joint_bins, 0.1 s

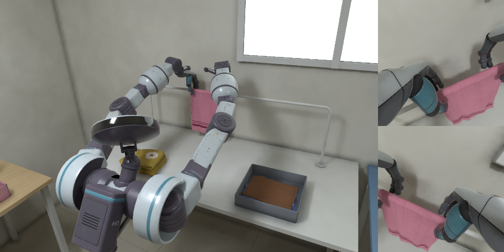R joints 137 5 -63 31 63 -72 29, 1080 -7 1171, 7 21 -98, 100 0 8, 40, tips 21 28 153, 30 88 154, 6 88 154. L joints 139 19 -75 37 79 -69 22, 1079 180 1171, 7 -21 -97, -100 0 -7, 40, tips 21 -28 153, 30 -88 155, 6 -89 155. Torso joints 292. Base. Camera -554 -666 1816, 79 43 -44, 46 -89 -4

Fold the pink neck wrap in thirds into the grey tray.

128 128 128 128 128 128 128 68 128 130 128 128 127 128 128 127 128 128 128 128 128 128 128 128 66 128 127 128 128 129 128 128 129 128 128 128 128 128
